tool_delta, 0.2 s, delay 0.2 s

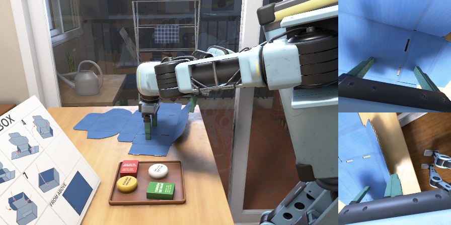R 89 436 1137, -18 98 -3, 97 18 -16, 0. L -76 481 1036, -1 100 0, -15 0 -99, 110. Base. Camera 496, -1 37 93, 100 1 0

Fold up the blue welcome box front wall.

R501453498505490499500 L502501516500501502500 B500500500
